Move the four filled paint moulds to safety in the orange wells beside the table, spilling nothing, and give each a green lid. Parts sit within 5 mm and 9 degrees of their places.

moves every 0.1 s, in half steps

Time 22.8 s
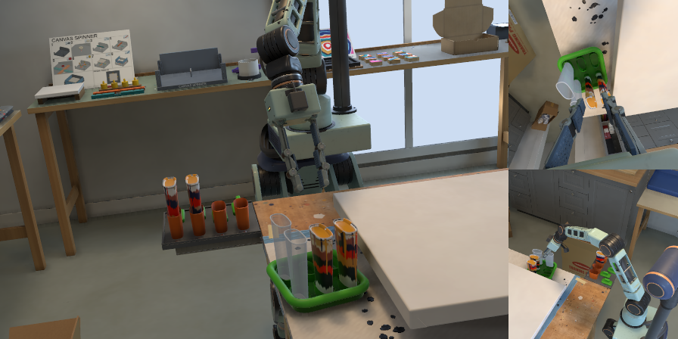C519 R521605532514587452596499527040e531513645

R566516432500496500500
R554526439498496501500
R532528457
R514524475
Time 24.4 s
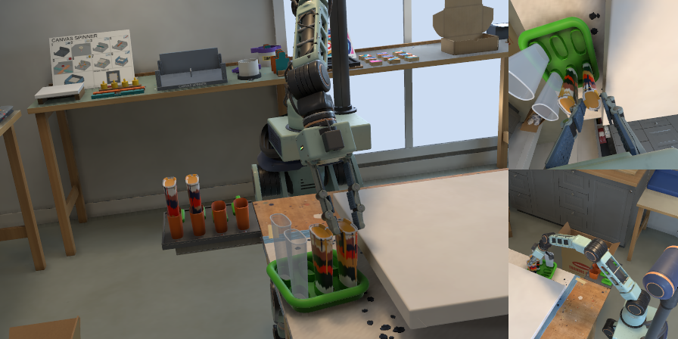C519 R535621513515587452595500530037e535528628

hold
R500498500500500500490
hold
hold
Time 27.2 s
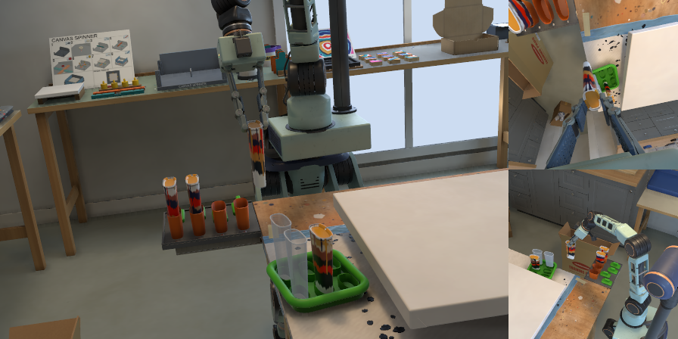C519 R496581563510586450598500520030e528500674

R430502587502506501500
R433504584502506499500
R430510587
R432522586502504501500
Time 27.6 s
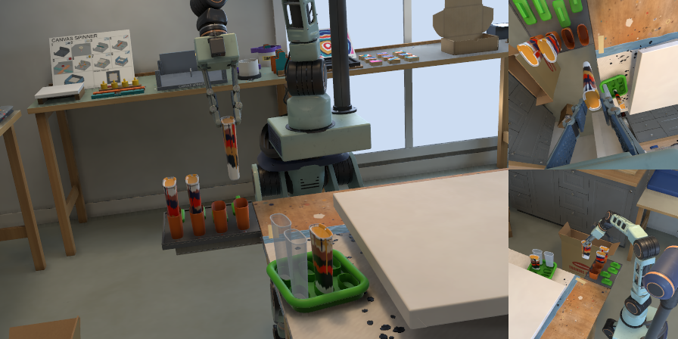C519 R480583583509586450599499516030e527498684

R438532580502506501500
R451542565
R460554551500504500500
R477560529
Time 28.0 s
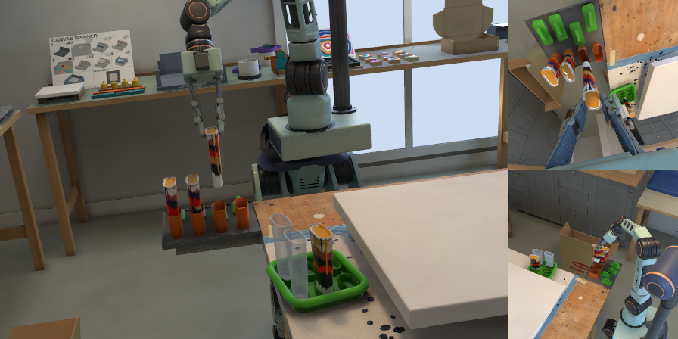C519 R468594598507586450599499512030e525498686

R489562515
R496548505
R498530501
R499514502502500501500
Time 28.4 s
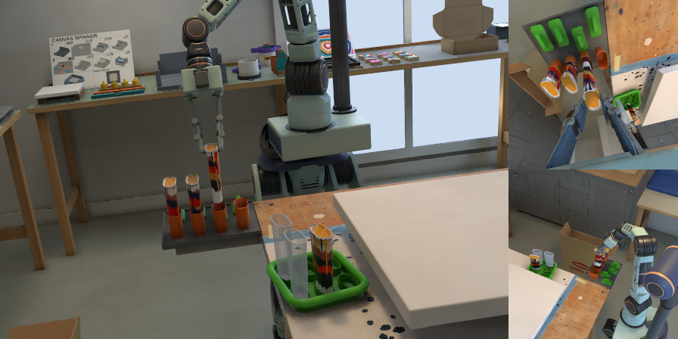C519 R467602599507586450599499512030e523499681

hold
hold
R502510499499500502500
R502526499
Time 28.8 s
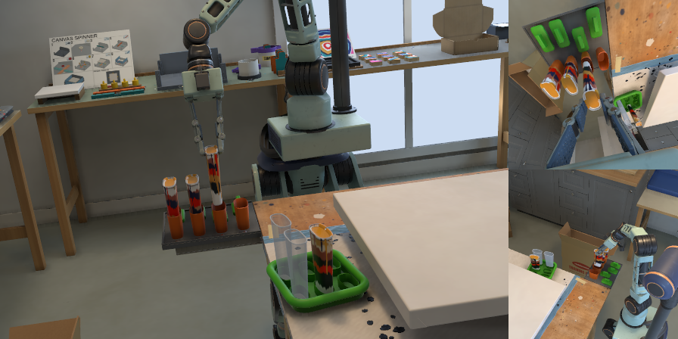C519 R467605599506587450599500512030e523499681

R502548501
R499560502
R499560502
R499552502
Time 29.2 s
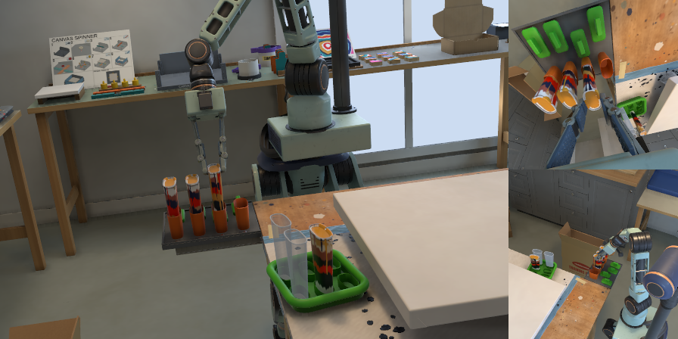C519 R467617599506586450599500512030e520501674

R500536500
R500522500500500500510
hold
R502504501
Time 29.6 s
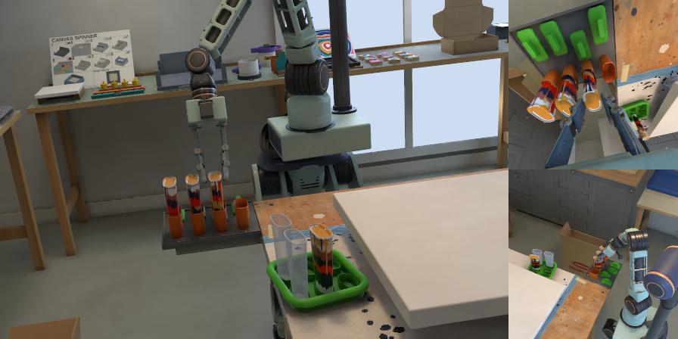C519 R467621599506586450599500512040e518502670

hold
hold
hold
hold
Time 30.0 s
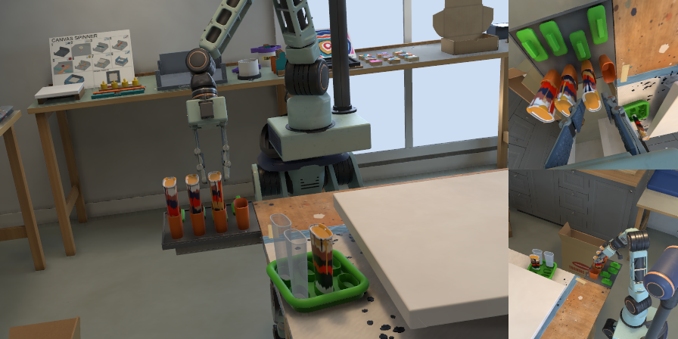C519 R468622599506586450599500512040e518502670

R500486500
R501470498
R504446493
R509430484
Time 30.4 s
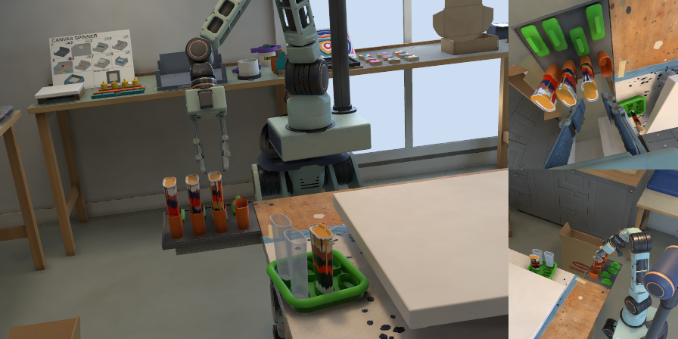C519 R468613598506586450599500512040e520501674

R522436469500498500500
R532452449500496500500
R544472430500494500500
R551490419500494500500
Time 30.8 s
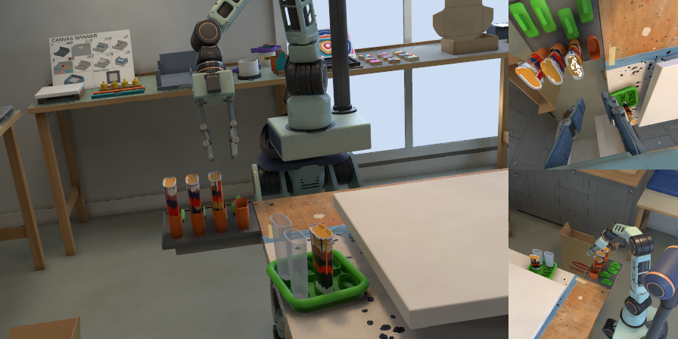C519 R476604586507587451599500515040e524500677

R558500413498494499500
R558502413498494499500
R558500413
R556502410500496500500
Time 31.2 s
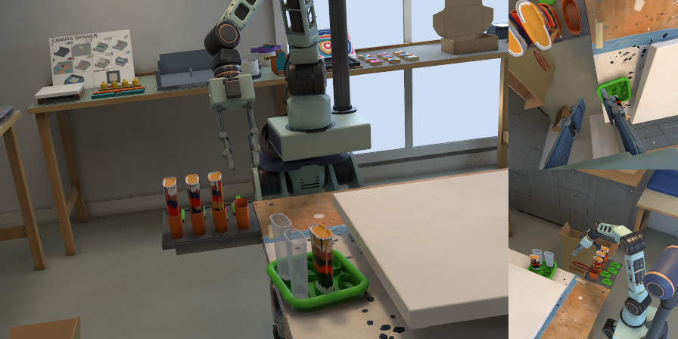C519 R489604566509587451598500519040e525502667

R555502414498494499500
R558502413498494499500e517522444
R557500415498494501500
R558500411498494501500
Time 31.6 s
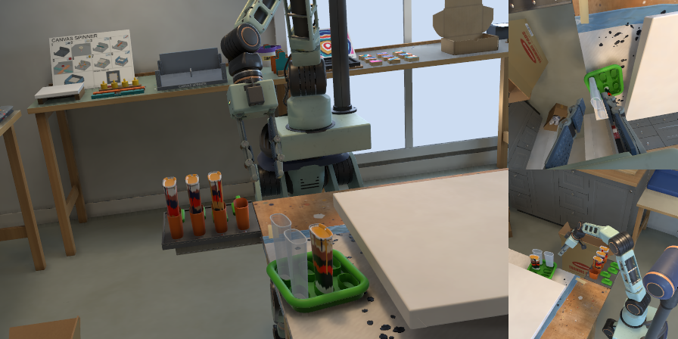C519 R500604550511587451597500523040e528507655

R556500410498494499500
R556502412498494499500
R558504411498494499500
R555508414498494499496
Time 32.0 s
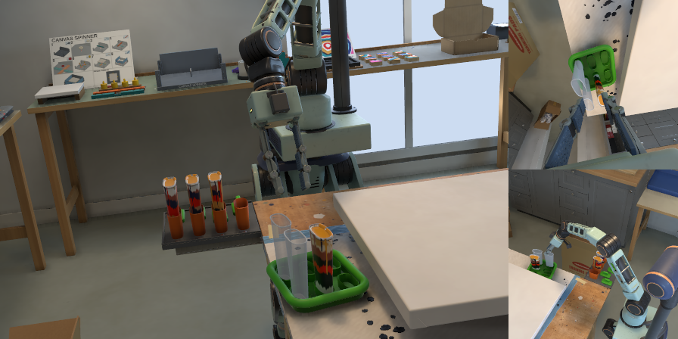C519 R512605530514587452596500527040e531515642

R551518419
R540526429498498501500
R527528452498498501500
R512526474
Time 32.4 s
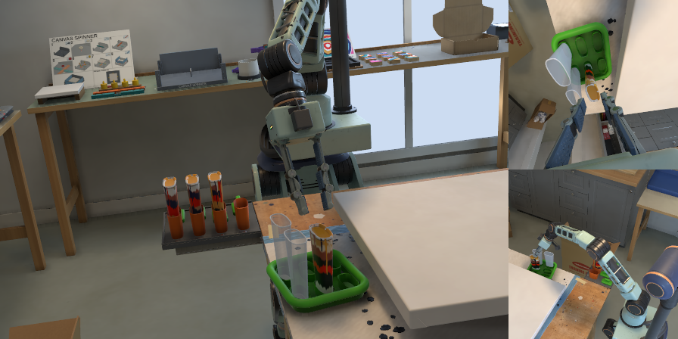C519 R522611515514587452595501530036e534525630

R501514490
hold
hold
hold
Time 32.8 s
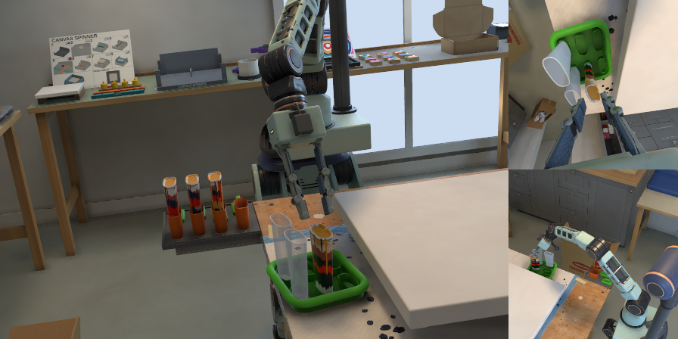C519 R522612514515586452595501530036e533526629

hold
hold
R501508496501500498500
R505520491
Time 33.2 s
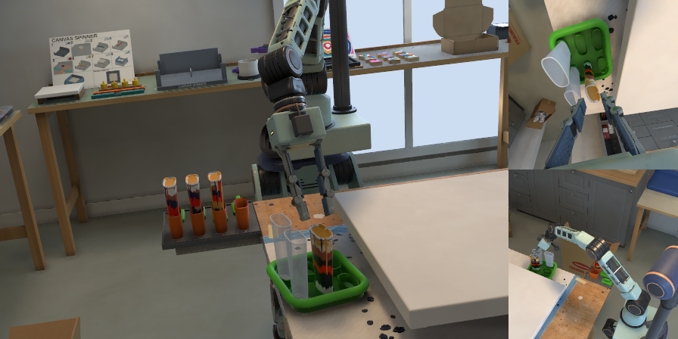C519 R522612514515586452595500530036e533526629

R507530485
R507532483
R505528485
R504524487
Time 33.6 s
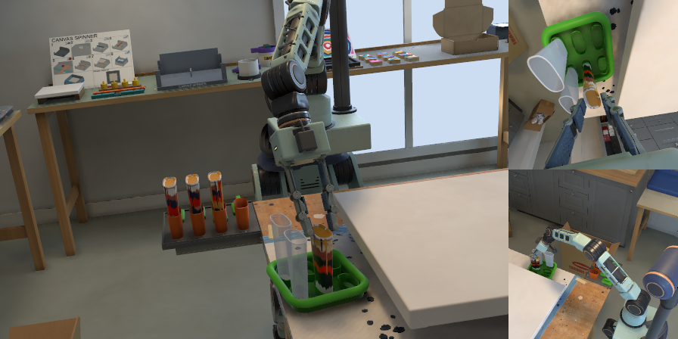C519 R523619510515586452595500530036e533531625

R502512492
hold
hold
R500498500500500500491
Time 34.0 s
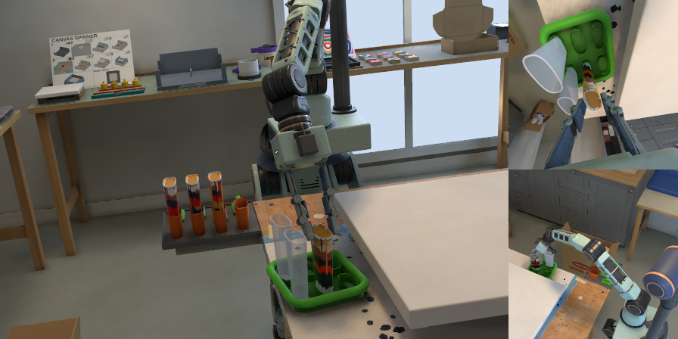C519 R523620509515586452595500530036e533532624

R500500500
hold
hold
hold
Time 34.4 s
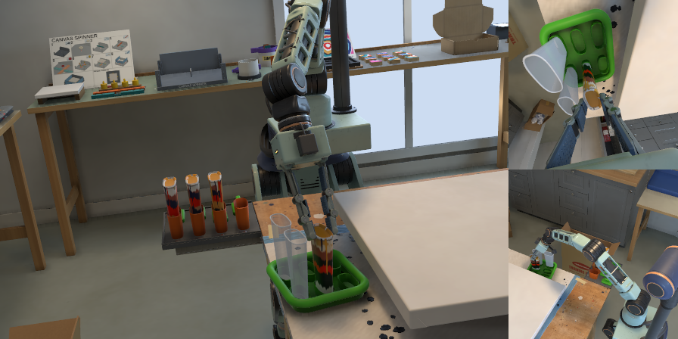C519 R523620509515586452595500530030e533532624

hold
R500492500
R500478500e508498502
R501454498
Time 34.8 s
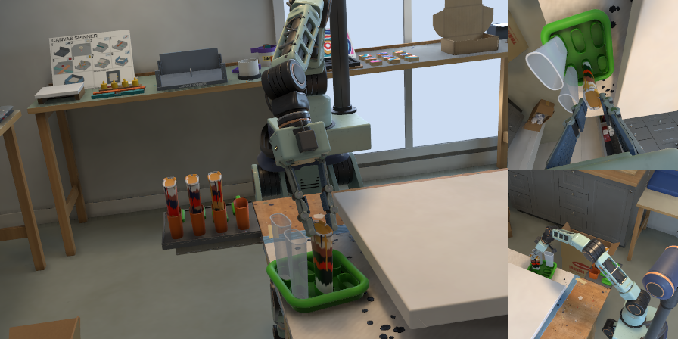C519 R523617509515586452595499530030e534532624

R500434500
R498412501
R499400502
R499398502
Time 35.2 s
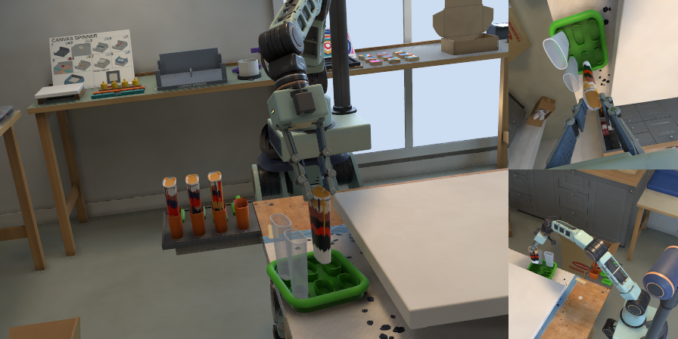C519 R523598510515587452595500530030e534528627

R496408507
R490424518
R484442533500502500500
R476462551
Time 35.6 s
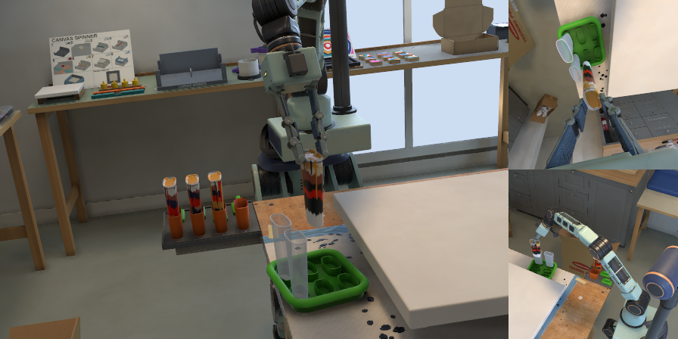C519 R520583515515586452596500529030e533523632

R470476566500504500500
R463488581500506500500
R458496592e501448573
R453500599502504499500
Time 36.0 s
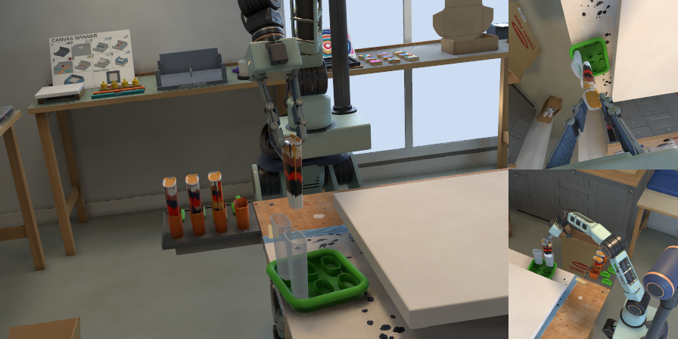C519 R512581533513586451597500526030e533511648

R457500596502506499500
R454500597502506501500
R456498597502506501500
R454498597502506501500
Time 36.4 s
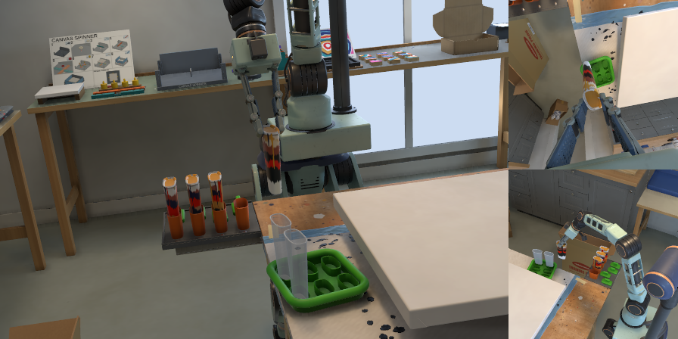C519 R502581554511586450598500521030e531503665

R454500597502506499500
R455500595502504499500
R457502596502504501500
R456506597502506501500
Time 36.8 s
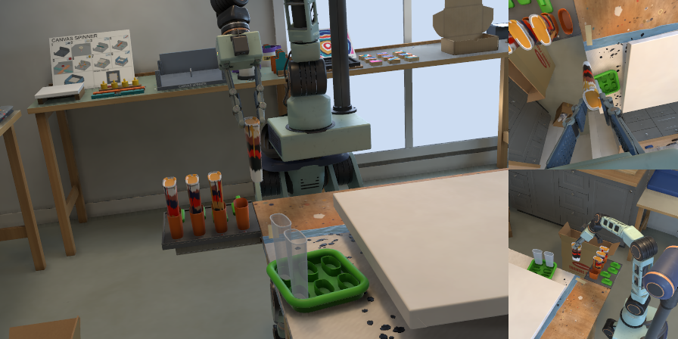C519 R493582575509586450598500517030e529498682

R457512596502506501500
R456524591500506500500
R460534584500504500500
R469544568502504499500
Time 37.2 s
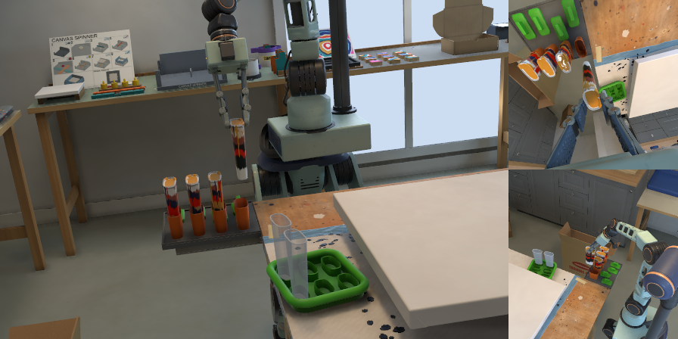C519 R484588595507586449599500514030e528498696

R477552549
R487560529502502501500
R493558515
R498544506
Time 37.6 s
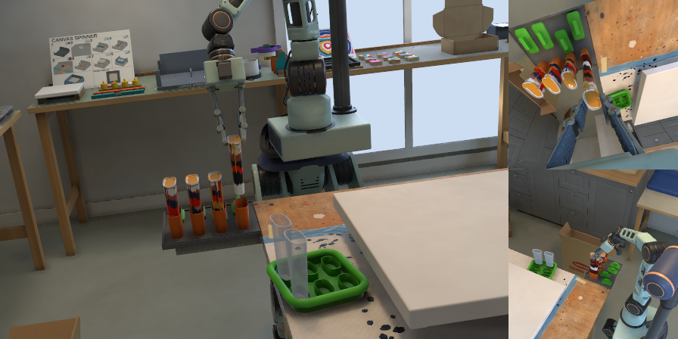C519 R481600601507586450599500512030e528498694

R499526502
R500512500
hold
hold
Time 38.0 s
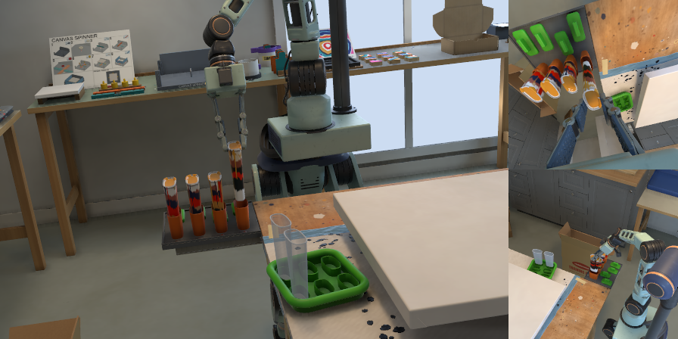C519 R481603601506586450599500512030e528498692

R500498500
hold
R499510502
R501522502
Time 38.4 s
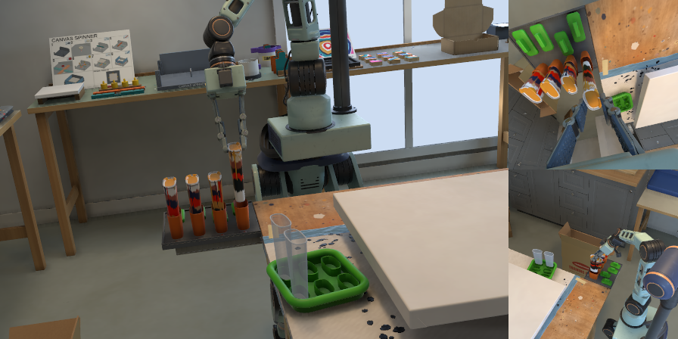C519 R481604601506586450599500512030e527498691

R502542501
R500558500
R500562500
R499554502
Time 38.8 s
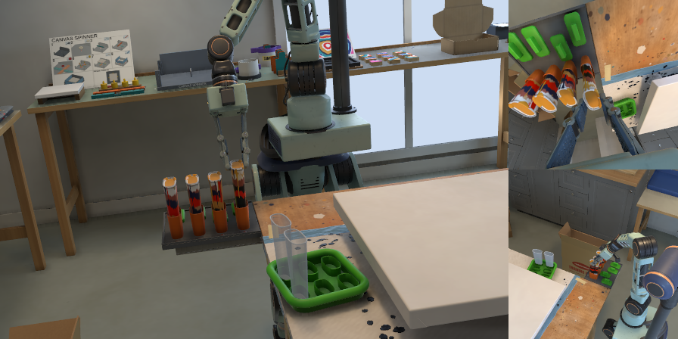C519 R481615600507586450599500512030e526499682

R499540502
R500524500501500502510
R499512502
R501504502500500500500
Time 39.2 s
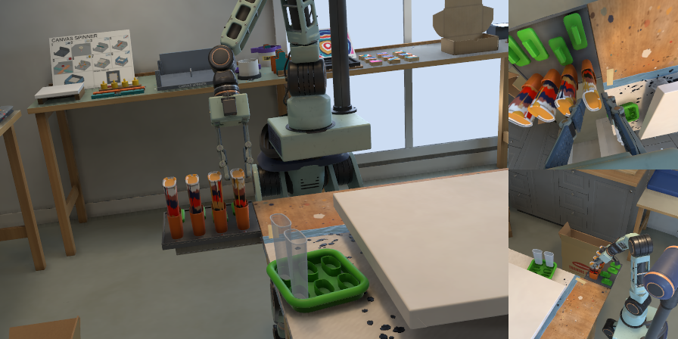C519 R481621601506586450599501512039e525500677

hold
R500500500
hold
hold
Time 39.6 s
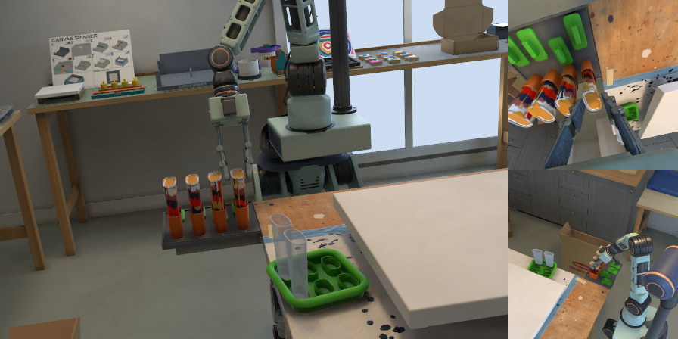C519 R481621601506586450599500512040e525500677

hold
hold
R500484500
R500468500
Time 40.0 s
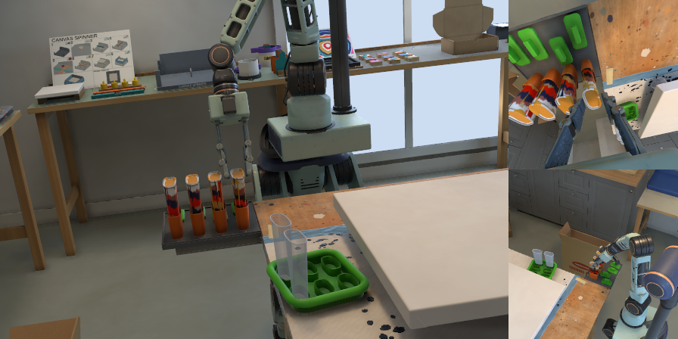C519 R481619601506586450599500512040e526499678

R501452504504500499500
R498448512508500500496
R497460524516500503500
R495480536524500503494
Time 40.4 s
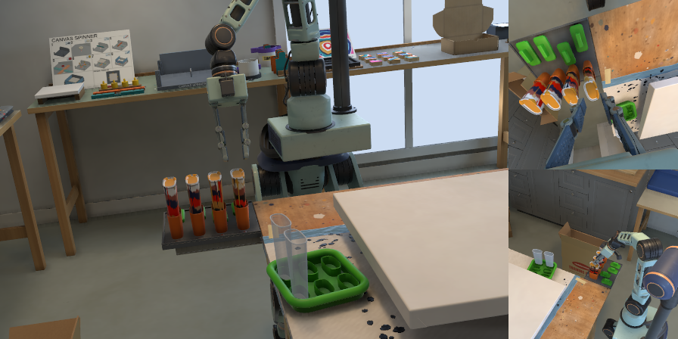C519 R481610605505591458599500512034e527498687

R492494546530500503500
R493500552534500504493
R491502556536500505500
R492506554536500505500
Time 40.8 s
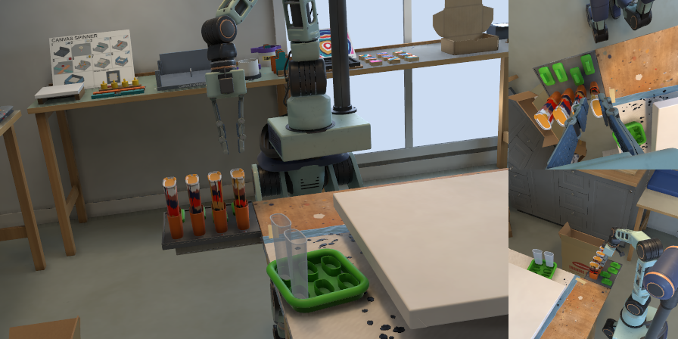C519 R479610615502598479599500512025e528498688

R494520548532500504500
R495540538526500504500
R496566526518500501500
R499588516510500501500
